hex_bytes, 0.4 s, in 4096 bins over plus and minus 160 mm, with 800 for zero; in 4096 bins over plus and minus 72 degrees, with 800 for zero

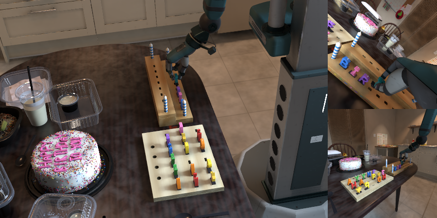R -7 932 1324, -8 100 -2, -98 -8 -16, 0, tips 15 36 124, 16 58 126, 7 43 71. Base. Camera 1016, -4 63 77, 100 6 0

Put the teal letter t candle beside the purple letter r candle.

7FF7F982A7FC803800FFF800800800800800800800800800800800800
